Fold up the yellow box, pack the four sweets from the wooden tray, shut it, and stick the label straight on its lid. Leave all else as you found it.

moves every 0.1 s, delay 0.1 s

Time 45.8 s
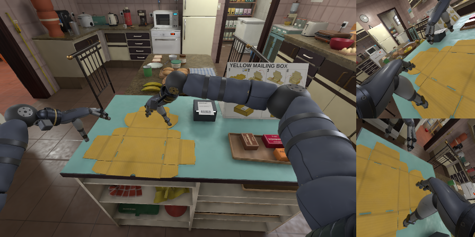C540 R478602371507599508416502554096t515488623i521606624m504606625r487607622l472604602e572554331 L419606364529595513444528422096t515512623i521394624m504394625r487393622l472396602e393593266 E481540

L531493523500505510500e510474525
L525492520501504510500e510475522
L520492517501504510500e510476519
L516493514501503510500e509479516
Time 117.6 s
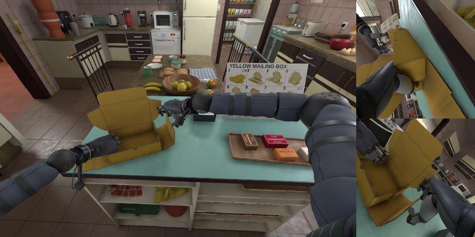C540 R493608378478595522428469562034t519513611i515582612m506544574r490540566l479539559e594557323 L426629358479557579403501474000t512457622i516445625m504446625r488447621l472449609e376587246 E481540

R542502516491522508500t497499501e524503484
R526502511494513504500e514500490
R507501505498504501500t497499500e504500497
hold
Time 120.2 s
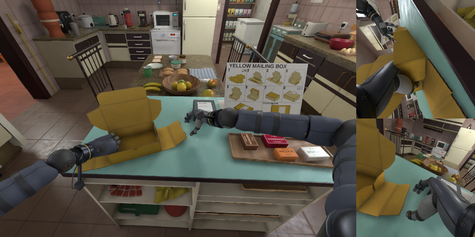C540 R513620376454588509479479596055t515511625i523581626m506580625r490540566l479539559e610567310 L425629358479557579403501474000t512457622i516445625m504446625r488447621l472449609e376587246 E481540

R500512503497501506500t500500499i500499500m500499500r500500501l501500500
R499511503497501505500t501516498i500495499m500493499r500500499l500500499
R498511504498501505500t500495501i500506501m500504501r500500501l500500501
R497511503498500506500
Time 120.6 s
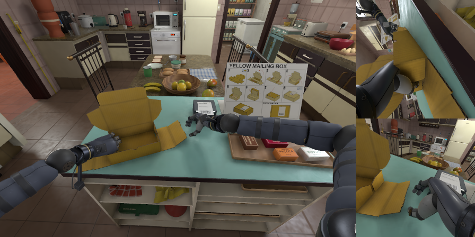C540 R513624377446584507483481597038t516521623i523574625m506575624r490540565l479539559e610570309 L425629358479557579403501474000t512457622i516445625m504446625r488447621l472449609e376587246 E481540

R496511504498501505500
R492510504498501504500
R485505504499500503500
R481500504
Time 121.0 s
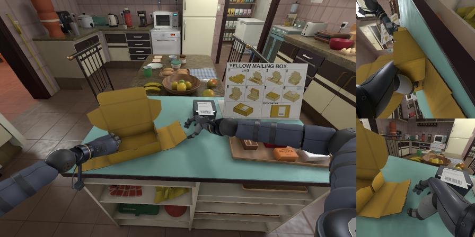C540 R511628377440580505485483597049t515515625i523579626m506579625r490540566l478539559e607574310 L425629358479557579403501474000t512457622i516445625m504446625r488447621l472449609e376587246 E481540

R479495502e489501510
R477494499e489500510
R475497496
R473503493i501500500
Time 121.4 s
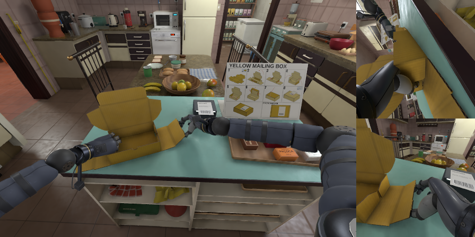C540 R501625377439579505485482597050t515514625i523579626m506579625r490540566l478539559e602575314 L425629358479557579403501474000t512457622i516445625m504446625r488447621l472449609e376587246 E481540

R474507493
R477509494
R483506495
hold
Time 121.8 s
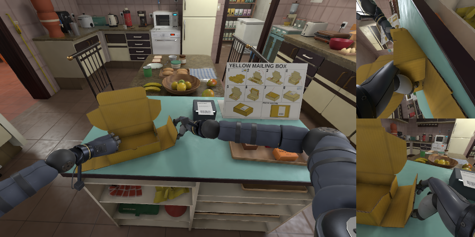C540 R492627374440580506486482597050t514515624i523581625m506579625r490540566l478539559e597579316 L425629358479557579403501474000t512457622i516445625m504446625r488447621l472449609e375587246 E481540

Ri502498500
Rt502499500
R492503498501499499500i502497500
R487496494508499494500
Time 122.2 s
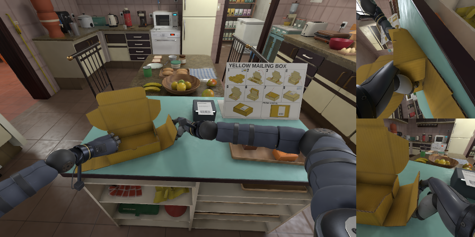C540 R492627374440580507487481597050t514515624i523581625m506579625r490540566l478539559e597580316 L425629358479557579404501474000t512457622i516444625m504446625r488448621l472449609e376587246 E481540

R481489490516499490500t503499500i503497500
R478486488520499489500i503496500e485507507
R478486488521499488500t501499500i502494500
R480487489521498488500t499500500i501492500
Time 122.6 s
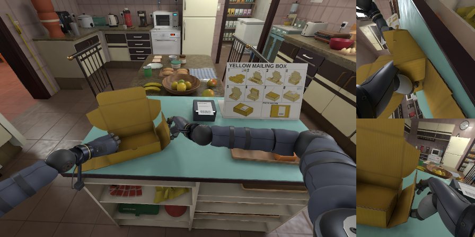C540 R487621371451582528484460590052t517514624i525583625m506579625r490540566l478539559e592583319 L425629358479557579403501474000t512457622i516445625m504446625r488447621l472449609e376587246 E481540

R481487490521497489500i500494500
R482489492517494488500i500497500
R482493495511491485500
R484497500502487482500i500501500e490476514
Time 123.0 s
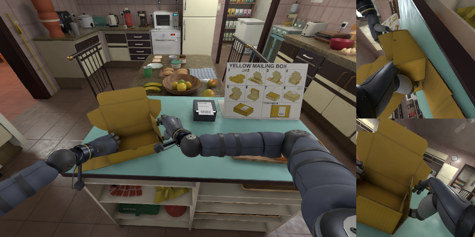C540 R480615367463579548469441574048t515514624i524576625m506579625r490540566l478539559e585584322 L425629358479557579403501474000t512457622i516445625m504446625r488447621l472449609e376587246 E481540

R486501504493483480500
R488503505488483479500i500503500
R490505506486484480500
R490506505486482482500t500501500i501504500
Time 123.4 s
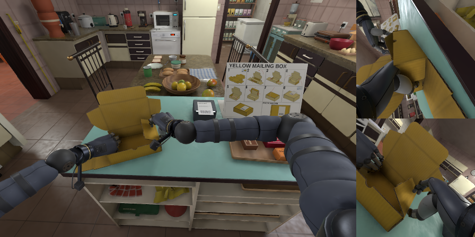C540 R475615367479592533437461568049t515514624i523576625m506579625r490540566l478539559e580567329 L425629358479557579403501474000t512457622i516445625m504446625r488447621l472449609e376587246 E481540

R491506505487479484500i501503500 L499516500
R492506503489476487500i501503500
R493506501491474490500
R494508500493473492500i500501500
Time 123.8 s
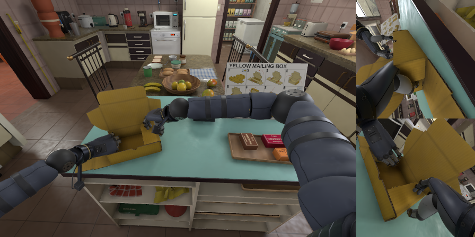C540 R472616367493599513412487546051t515513624i524580625m506578624r490540566l478539559e573554332 L425629358479557579404501474000t512457622i516445625m504446625r488447621l472449609e376588246 E481540

R495509498495473493500i500499501m501502502
R496509496500472496500i499499500
R498510495503471498500m501503502
R500510495505471498500
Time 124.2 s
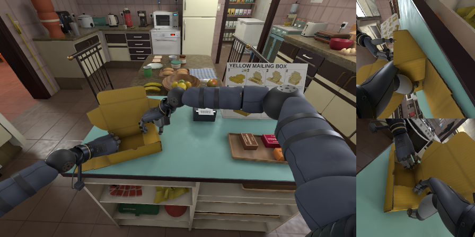C540 R471617366495599510400495507051t515513624i524580625m506579625r490540566l478539559e569558333 L425629358479557579404501474000t512457622i516445625m504446625r488447621l472449609e376588246 E481540

R500509495506473499500t500502500
R500507497503484499500
R500506500500494499500m500499500
Rt500503500i501499501
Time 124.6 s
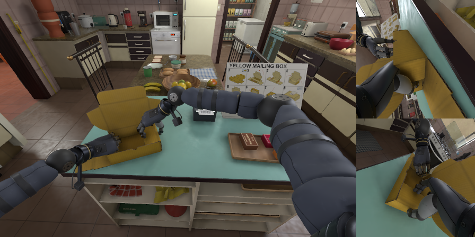C540 R470618364492599515403496476053t515513624i523580625m507581626r490540566l478539559e567562333 L425629358479557579404501474000t512457622i516445625m504446625r488447621l472449609e376588246 E481540

Ri501498501m500499499
R501506501500500499500t500501500i501496500m500495499
R502509501502497499500i500495500m500494500
R504512502503493499500i500495500m500495500
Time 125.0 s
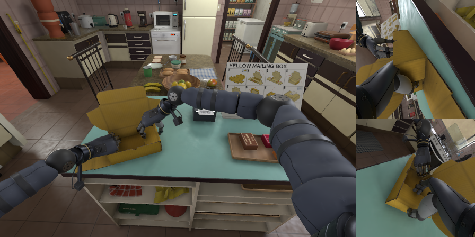C540 R470618364492598516403496475051t515513624i524580626m507578625r490540566l478539559e568563333 L425629358479557579404501474000t512457622i516445625m504446625r488447621l472449609e376588246 E481540

R506514503504491499500i500495500m500495500
R506513503504491499500i500494500m500494500
R505512503504494498500t500508499i500496499m500496499
R503511503503497496500r500500499l501500499
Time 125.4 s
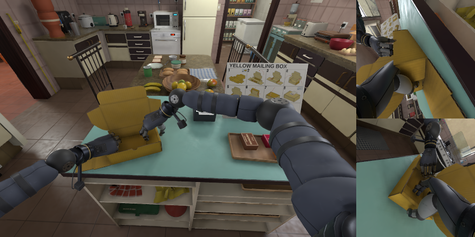C540 R472622364490597521407498462045t515514624i524576626m506573626r490540566l478539559e568566332 L426629358479557579403501474000t512457622i516445625m504446625r488447621l472449609e376588246 E481540

R502511503502498495500t500509499i500496499m500496498r500500498e494495502
R501510503502499494500i500496500l500501498e493495502
R501509503502500495500t500504500i500496500m500497500r500500498e496496501
R501507502501500496500t500503500i500497500m500497500e498499500
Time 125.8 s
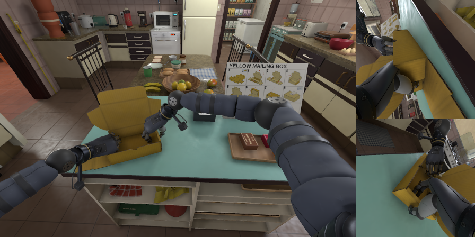C540 R473626365496597525408507460031t515523623i523571625m506569624r490540564l479539558e566564333 L425629358479557579403501474000t512457622i516445625m504446625r488447621l472449609e376588246 E481540

R501505502t500503500i500498500m500497500e499499500
R501504503500500499500t500503500i500497500m500497500
R501503503t500503500m500497500
R501503503500501499500t500503500i500497500m500497500
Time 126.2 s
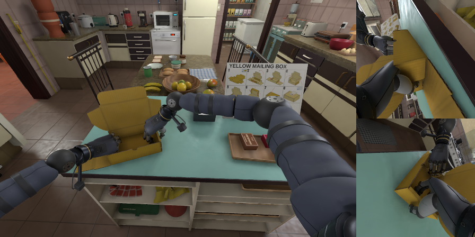C540 R474627365499597526409509460025t515527623i523568625m506566624r490540563l478540557e566564333 L425629358479557579403501474000t512457622i516445625m504446625r488447621l472449609e376588246 E481540

R501502503500501500500t500503500i500497500m500497500
R501501503500500501500t500503500i500496500m500497500
R502501503498500503500t500503499m500496499
R502500503497500506500t500503499i500495499m500496499
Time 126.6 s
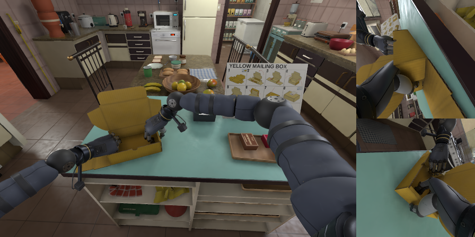C540 R475627365498597526408508461020t516530623i523566625m507564625r490540563l478540557e567564333 L426629358479557579403501474000t512457622i516445625m504446625r488447621l472449609e376588246 E481540

R502499504497500507500t500504499i500495499m500495499
R502499503497500506500t500504499i500494499r500500499l501500499
R502498503497500506500t500505499i499494499m499494498
R502498504497500506500t500506499i499494499m499493498
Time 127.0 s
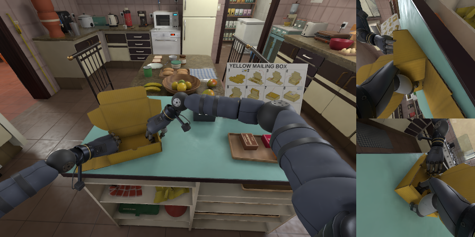C540 R475626365489597522408499460016t516532623i524564625m507562625r490540563l479540557e570568331 L426629358479557579403501474000t512457622i516445625m504446625r488447621l472449609e376588246 E481540

R501498504498501504500t500508498i499494498
Rt500508498i499493498m500493497r500501499
R499499502500500501500t500509497i499493498m500492497l500500499
Rt501510497
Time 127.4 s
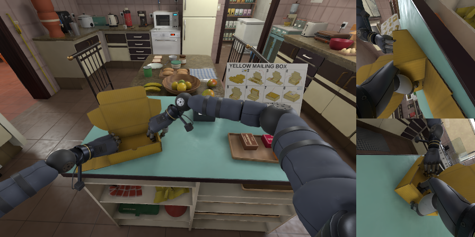C540 R476626365485597520408494461009t516535623i523560624m506559625r490541562l479540556e572569331 L426629358479557579403501474000t512457622i516445625m504446625r488447621l472449609e376587246 E481540

Rt501511497i499494499
Rt501512496m499493497r500500499
Rt501514496i500494499m499493497l500500499
Rt501515495i499493498m499491497
